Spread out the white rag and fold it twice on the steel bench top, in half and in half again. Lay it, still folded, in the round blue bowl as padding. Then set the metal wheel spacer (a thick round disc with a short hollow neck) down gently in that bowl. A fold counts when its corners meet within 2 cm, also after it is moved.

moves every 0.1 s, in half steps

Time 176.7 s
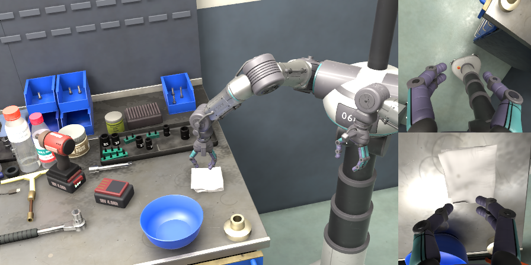C536 R487726522494600500600506501028t500480596i508519597m492519597e530647511 L578688473477597488441495580045t500529596i508473597m492472597e630660445

R484500499499536492500i500501500
R485502496497536496500
R487502496498536500500
R487502496500536500500
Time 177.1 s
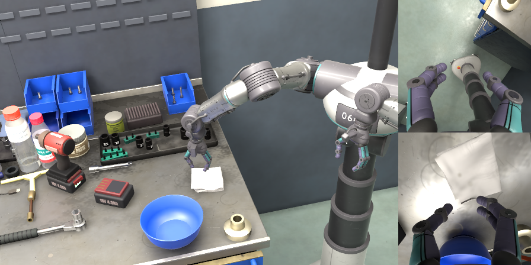C536 R484727521500600500597500475030t500479596i508520597m492520597e528651511 L578688473477597488441495580045t500529596i508473597m492472597e630660445

R487502496500536500500
R489500498500528500500
R494500499500514500500
hold
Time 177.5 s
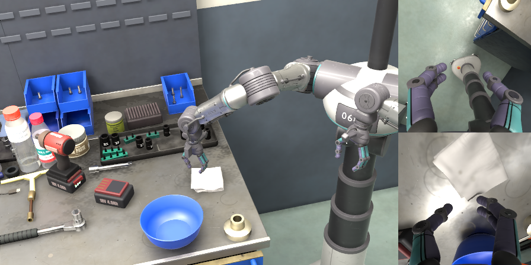C536 R481727520500600500588500453030t500479596i508520597m492520597e527654510 L578688473477597488441495580045t500529596i508473597m492472597e630660445

hold
hold
R499510496496516503500
R498522490493530505500
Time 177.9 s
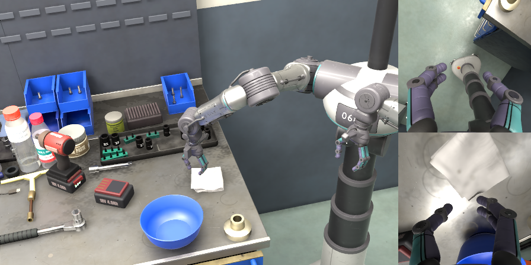C536 R481729520499600498584500446030t500479596i508520597m492520597e527655510 L578688473477597488441495580045t500529596i508473597m492472597e630660445

R498528488493534505500
R498528488493536505500
R498528488493536507500
R500528486493536505500
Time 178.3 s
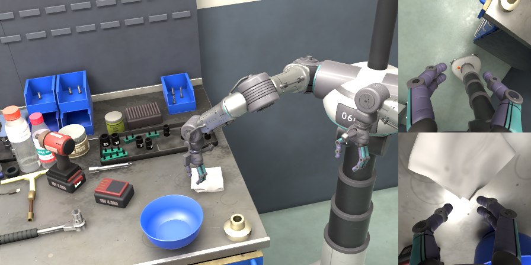C536 R480735517493600494567500426030t500479596i508520597m492520597e527658509 L578688473477597488441495580045t500529596i508473597m492472597e630660445

R498528486493536505500
R498526488493534505500
R499516494496520503500
R500504498498506502500
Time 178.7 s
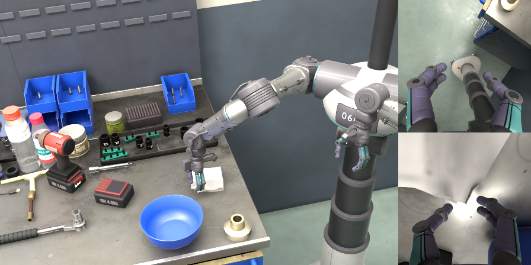C536 R480739515489599492551499414030t500479596i508520597m492520597e527662508 L578688473477597488441495580045t500529596i508473597m492472597e630660445

hold
R500500500500500500500
hold
hold
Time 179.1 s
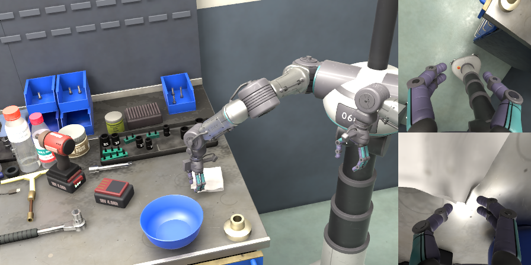C536 R480739515489599492551499414030t500479596i508520597m492520597e527662508 L578688473477597488441495580045t500529596i508473597m492472597e630660445

R500510502495498495500
R500518502491496491500t500502500i500498500m500499500
R498516502493498493500t500503500m500498500
R497508505t500508498i500494499m500494499
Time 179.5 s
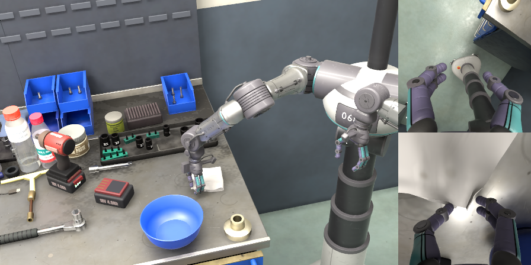C536 R480742515493599487552493415026t500481596i508519597m492519597e524664510 L577688473477597488441495580045t500529596i508473597m492472597e630660445

R499504504t500502500i500497500m500498500
R499504504t500502500i500498500m500498500
R497504505t500507499i500494499m500494499
R497504505t500514495i500489497m500489497
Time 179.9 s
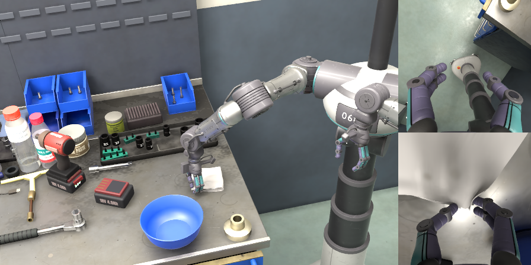C536 R479743516493599488552493415014t500488595i508513596m492514596e523664511 L578688473477597488441495580045t500529596i508473597m492472597e630660445

Rt500516493i500486495m500487496
R500502500500498500500t500512495m500490497
R502500498500492498500t500504499i500494499m500495499
R501498496499486496500t500501501i500496500m500499501
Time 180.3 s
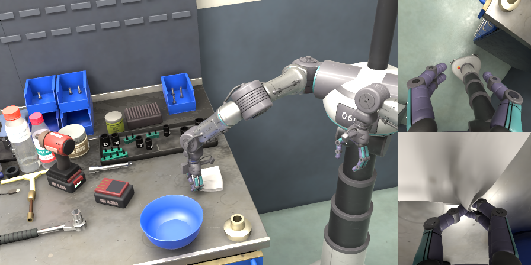C536 R479744516494599487554493416000t500498591i508507594m492504593e523665511 L578688473477597488441495580045t500529596i508473597m492472597e630660445

R501500496499482496500t500500501
R501500496499480496500t500502500i500495499m500499500
R503500495499480496500t500504499i500494498m500497499
R503500493499482496500t500503499
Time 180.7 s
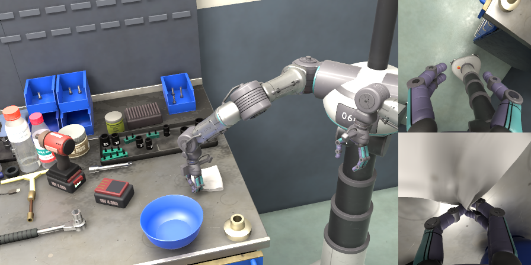C536 R480744515499599486567490426000t500498593i508506596m492504594e522666512 L578688473477597488441495580045t500529596i508473597m492472597e630660445

R501500496500490498500t500502500i500495498m500499500
Rt500500501i500497499m500501501
Rt500499501i500498499m500502501
Rt500498501i500499500m500502501
Rt500498501m500502501
Rt500497501m500502501
R500498500t500497502i500500501
R500494500
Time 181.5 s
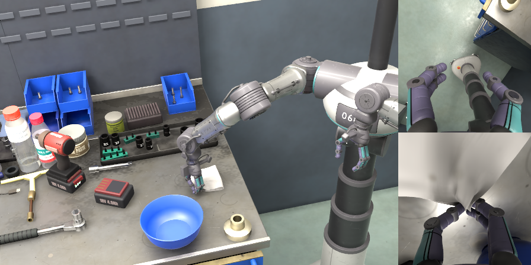C536 R480744514500599486569490428000t500495594i508506596m492506596e522666512 L578688473477597488441495580045t500529596i508473597m492472597e630660445

R500488500i500501500
R502488500t500498501i500502500m500502501
R504490497t500498500
R505492495t500494500i500506500m500505500
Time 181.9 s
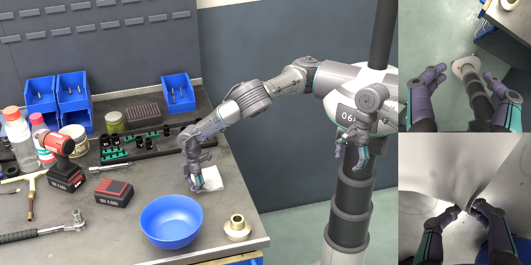C536 R480742514500599486568490428003t500493596i508507596m492508596e522664511 L578688473477597488441495580045t500529596i508473597m492472597e630660445

R505494495t500498500i500502500m500502500
R506494497t500495500i500504500m500504500
R504490499502500500500t500498500m500502500
R505476505506504501500t500495500i500505500m500505500
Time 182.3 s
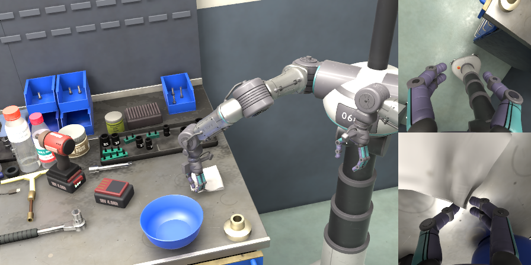C536 R481740513500599487568490428013t500488596i508512596m492512596e524663510 L578688473477597488441495580045t500529596i508473597m492472597e630660445

R508460513512510500500t500493500i500508500m500508500
R509450519518516499500t500492500i500508500m500508500
R509448521518516499500
R506466515512510500500
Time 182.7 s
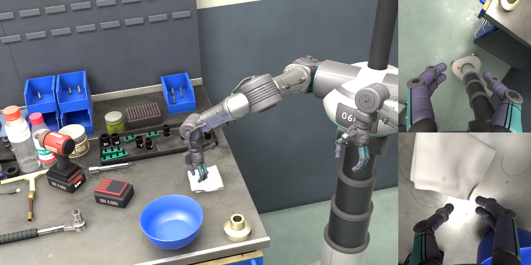C536 R482732516500600497562497422027t500481596i508519597m492518597e529658507 L578688473477597488441495580045t500529596i508473597m492472597e630660445

hold
hold
hold
R500500500
R500500500500502500500
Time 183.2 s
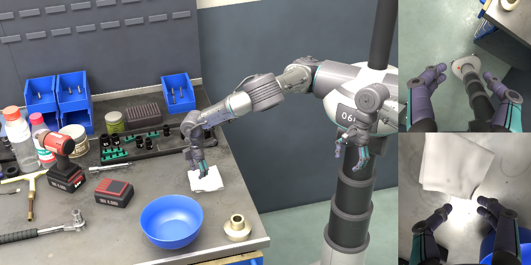C536 R483729518500600500560500420030t500479596i508521597m492520596e530657507 L578688473477597488441495580045t500529596i508473597m492472597e630660445

R496506503500514502500e496500503
R495510505501528504500
R495512507501536504500
R493514505501536504500
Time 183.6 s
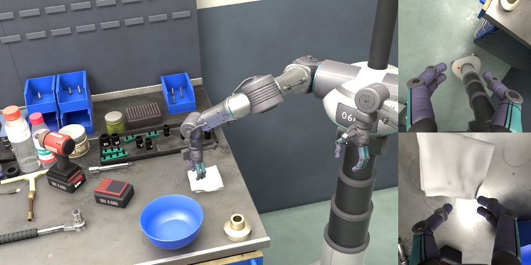C536 R482731519497600501542502409030t500479596i508521597m492520596e529658507 L578688473477597488441495580045t500529596i508473597m492472597e630660445

R493514505501536506500
R493512505501536506500
R495512507501534504500
R495512507501534504500
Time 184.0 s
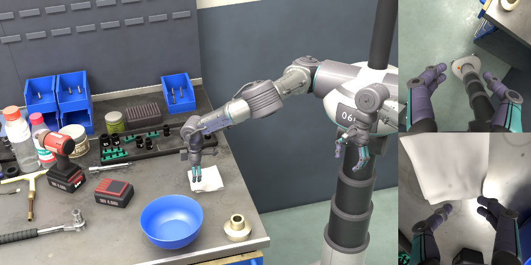C536 R480734520494600503517504401030t500479596i508521597m492520596e529662506 L578688473477597488441495580045t500529596i508473597m492472597e630660445

R493512505501536506500
R493514505501536506500
R493514505501536504500
R493512507501534504500
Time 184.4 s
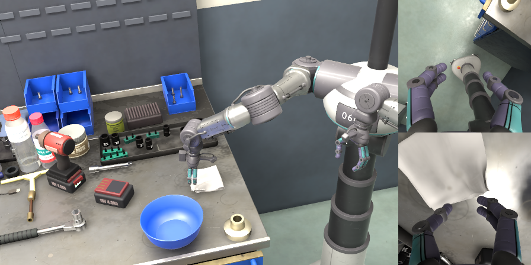C536 R478737521492600506489505401030t500479596i508521597m492520596e528665506 L578688473477597488441495580045t500529596i508473597m492472597e630660445

R495512507501534506500
R495512505501534504500
R496508503500520502500
hold
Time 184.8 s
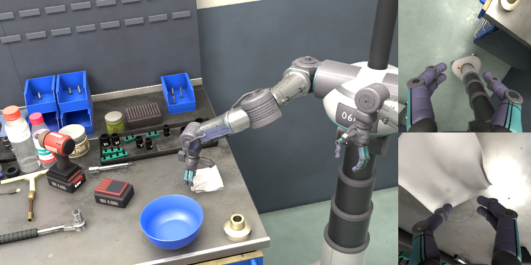C536 R477739522490599508471505404030t500479596i508521597m492520596e528669506 L578688473477597488441495580045t500529596i508473597m492472597e630660445

hold
R500498500500500500500
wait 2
R502508502
R502516502
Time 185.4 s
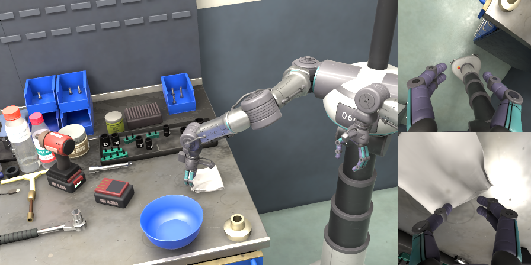C536 R478740522490599508471505404030t500479596i508521597m492520596e528669506 L578688473477597488441495580045t500529596i508473597m492472597e630660445

R502520500
R502518500
R500510502
R500502502500498500500t500498500i500502500m500502500
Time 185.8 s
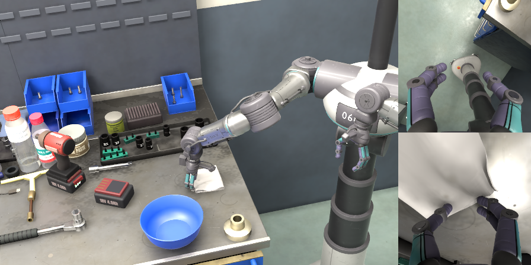C536 R478743522490599508471505404030t500479596i508521596m492520596e528671506 L578688473477597488441495580045t500529596i508473597m492472597e630660445

R500502502500496500500i500503501
R500502502500494500500m500502500
R500502502500492500500t500497500i500505501m500503500
R500502502500492500500t500498500m500502500
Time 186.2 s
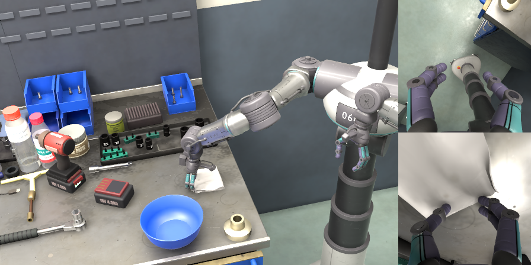C536 R478743522490599507476504403035t500476596i508522596m492523596e527671506 L578688473477597488441495580045t500529596i508473597m492472597e630660445

R500502502500492500500t500496500i500507501m500504500
R500502502500494500500t500498500i500506501m500502500
R500502502500494500500t500496500i500509501m500504500
R498502502500492500500i500509501
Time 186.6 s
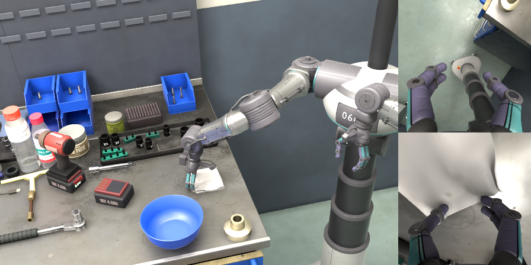C536 R478743523489599506480504402040t500474596i508525596m492526596e527670506 L578688473477597488441495580045t500529596i508473597m492472597e630660445

Ri500509500
Ri500507500
hold
Ri500504501
R502502502i500502501
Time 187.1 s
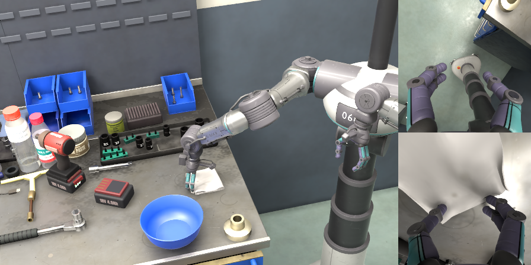C536 R477743523489599506482504402047t500472596i508532596m492528596e527670507 L578688473477597488441495580045t500529596i508473597m492472597e630660445

Ri500501501
R500496500i500500501
R500490500t500501500i500501500m500499500
R502490498498502500500t500502500i500496500m500498500
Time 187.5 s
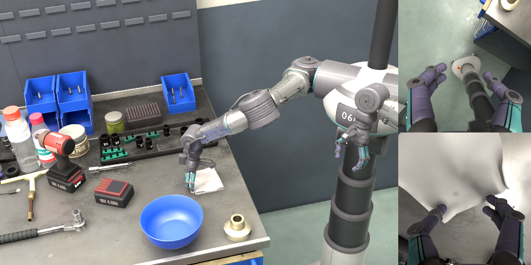C536 R477742523489599506482504402047t500472596i508533597m492528596e527669506 L578688473477597488441495580045t500529596i508473597m492472597e630660445

R501494496498506500500t500503500m500497500
R499498494498508500500t500504500i500496500m500496500
R499500494498508500500t500504500i500495500m500496500
R499500494496510501500t500504500m500496500
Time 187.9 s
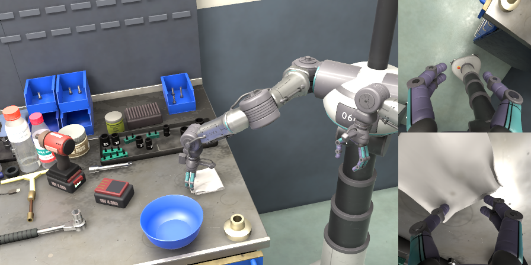C536 R477741522489599505477502403039t500476596i508528597m492524596e527669506 L578688473477597488441495580045t500529596i508473597m492472597e630660445

R499498494496510501500t500504500i500495500m500496500
R499498494498508500500t500504500i500495500m500496500
R499500496498508500500i500495500
R500500498t500501500i500497500m500500501
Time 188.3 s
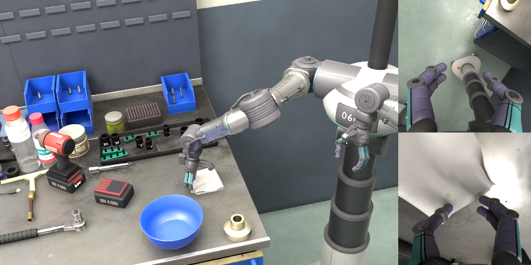C536 R477741520489599503471500404030t500480596i508522597m492520597e527669506 L578688473477597488441495580045t500529596i508473597m492472597e630660445

Rt500505499i500496499m500496499
R500502500t500501500i500499500m500499500
R500508500t500499500i500498500
R500510500
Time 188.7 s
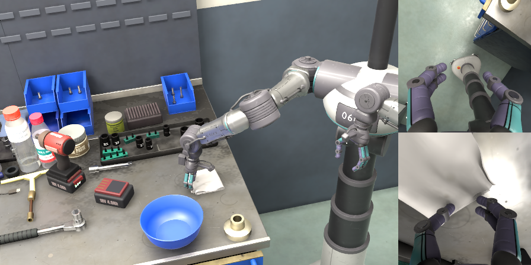C536 R477742520489599503470500405026t500482596i508520597m492518596e527670506 L578688473477597488441495580045t500529596i508473597m492472597e630660445

R500510500t500499500
hold
Rt500498501i500501500m500502500
R500504502500498498500i500502500
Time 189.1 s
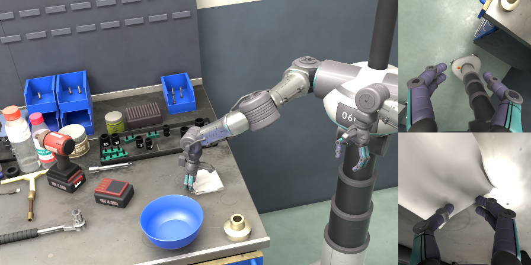C536 R477743520489599503470500405027t500481596i508519597m492519597e527670506 L578688473477597488441495580045t500529596i508473597m492472597e630660445

R501504504500496498500t500497501
R501504506500492500500t500495500i500504500m500502500
R501504506500492500500t500495501i500502501m500501500
R499504506500492500500t500492501i500505501m500503500
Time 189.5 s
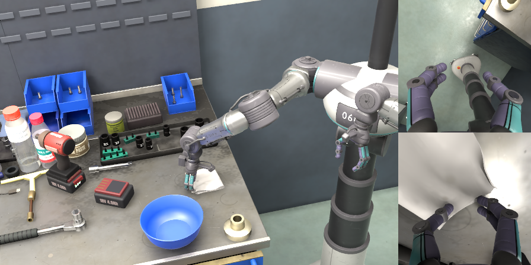C536 R477743521490599502474500403029t500480595i508521596m492521597e526670507 L578688473477597488441495580045t500529596i508473597m492472597e630660445

R499502506500492500500t500494501i500504501m500501500
R499504506500492500500t500490500i500507500m500503500
R499504504500492500500t500491500i500507500m500503500
Rt500491500i500507500
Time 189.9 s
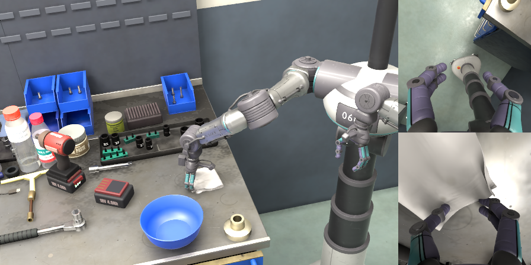C536 R477743522490599502480500402038t500474596i508523596m492523597e526670507 L578688473477597488441495580045t500529596i508473597m492472597e630660445

hold
R500502502t500496501i500506501
Rt500497501i500504501
Rt500506500i500497500m500496500
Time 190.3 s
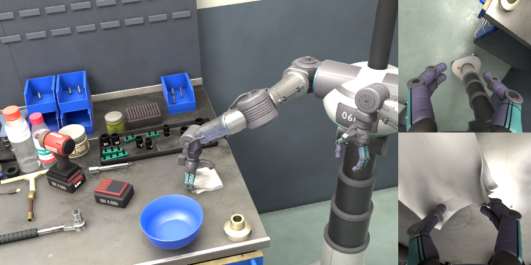C536 R477743522490599502481500402043t500471596i508525596m492525597e526670507 L578688473477597488441495580045t500529596i508473597m492472597e630660445

R500500500t500513498i500491499m500490499
R497494496t500520495i500486497m500486497
R493486493500498500500t500518495i500485497m500486497
R490482489500494500500t500510497i500490498
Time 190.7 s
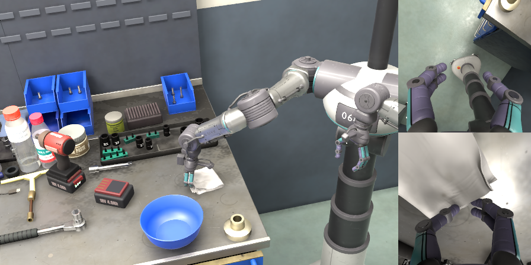C536 R476741521490599502482500402010t500490592i508511594m492511594e526669507 L578688473477597488441495580045t500529596i508473597m492472597e630660445

R490480487500486498500t500502501i500496500m500496500
R493478493499476496500t500492505i500507503m500507503
R496476499501468494500t500488504i500511503m500511503
R498476500501466494500t500488502i500512502m500512502
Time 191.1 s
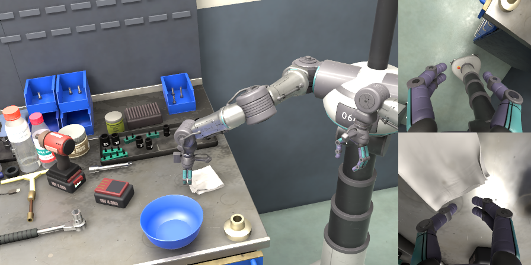C536 R475737520493600501501501400022t500483596i508516596m492516597e525667508 L578688473477597488441495580045t500529596i508473597m492472597e630660445

R500476500501464494500
R500478500501464494500
R500478500501464494500
R498476500501466494500
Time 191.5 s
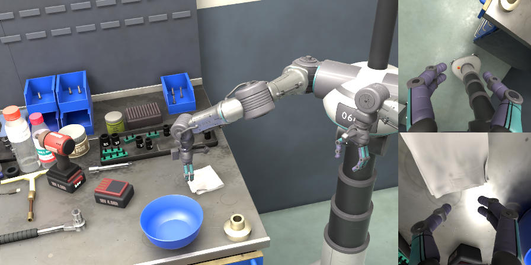C536 R475732519497600500524500403033t500477596i508522597m492521597e524664509 L578688473477597488441495580045t500529596i508473597m492472597e630660445

R498480500501472494500m500501500
R500488500500484498500
R500496500500494500500
hold
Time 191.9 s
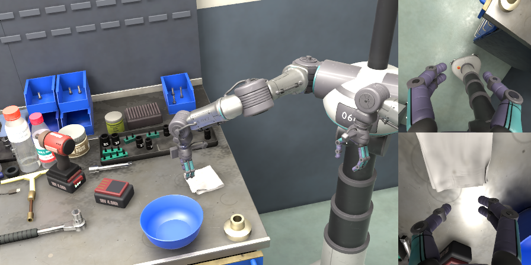C536 R474730519499600500538500407033t500477596i508522597m492522597e524662510 L578688473477597488441495580045t500529596i508473597m492472597e630660445

hold
R503508504500510502500t500497500i500503500m500503500
R505518507499520506500t500494500i500507500m500506500e500498500
R505520507499522506500t500491500i500509500m500509500e502498500
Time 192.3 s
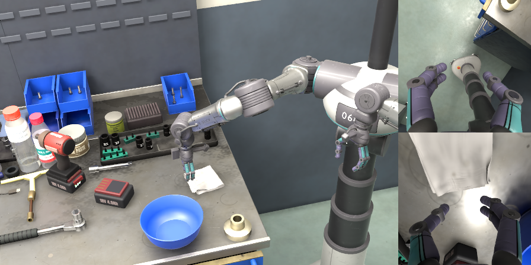C536 R475732520497600500529501404041t500473596i508526597m492526597e524663510 L578688473477597488441495580045t500529596i508473597m492472597e630660445

R505520507499522506500e505506495
R505520507499522506500
R505520507497520509500
R505518507497520509500
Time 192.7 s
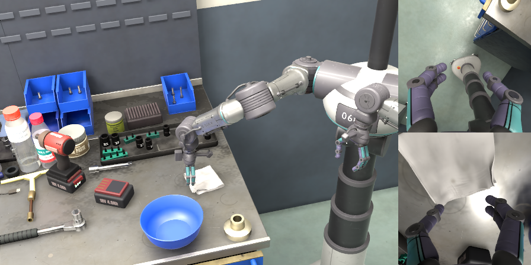C536 R476737522491600499514500401052t500468596i508531597m492531597e525664509 L578688473477597488441495580045t500529596i508473597m492472597e630660445

R505518507499520506500
hold
R500504502500504500500
R500500500500502500500
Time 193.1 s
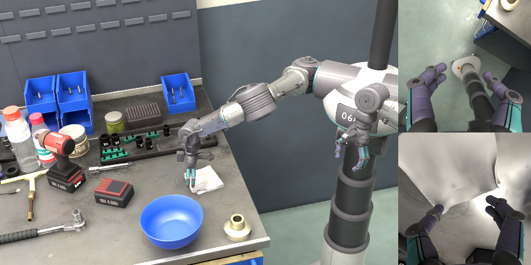C536 R476739522489599500506500400052t500468596i508531597m492531597e525665509 L578688473477597488441495580045t500529596i508473597m492472597e630660445

hold
R500500500
R500506500
R500512500
